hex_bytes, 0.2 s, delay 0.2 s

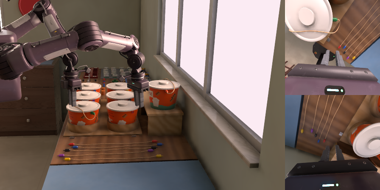R -6 457 1425, 8 99 7, -60 0 80, 20. L -316 458 1423, 0 100 0, 61 0 -79, 20. Base. Camera 644, 1 28 96, 100 -2 0

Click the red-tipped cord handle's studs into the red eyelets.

72673C96184C7D4A59D267CC92E9477F0801A4CD25800800800
